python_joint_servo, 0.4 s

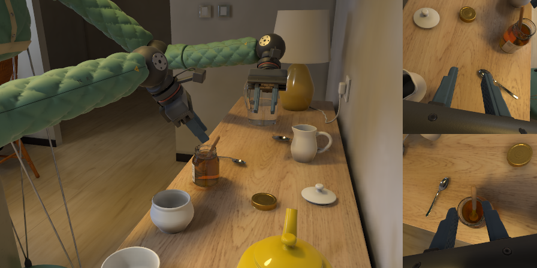R joints 44 33 -70 112 32 -65 54, 717 25 962, 47 36 -81, 38 -91 -19, 36. L joints 36 35 -34 84 -96 80 -64, 843 224 977, 2 -67 -74, -100 -4 0, 36. Torso joints 883. Camera 946 -720 1239, -28 90 -34, 96 29 -1
right.servo_j([0.773, 0.580, -1.215, 1.954, 0.561, -1.141, 0.938])
right.gripper.move(0.036)
left.servo_j([0.628, 0.616, -0.593, 1.474, -1.671, 1.394, -1.124])
left.gripper.move(0.036)
torso.move(0.883)

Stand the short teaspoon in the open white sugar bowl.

right.servo_j([0.792, 0.619, -1.184, 2.052, 0.599, -1.211, 0.954])
left.servo_j([0.629, 0.616, -0.593, 1.473, -1.671, 1.395, -1.125])
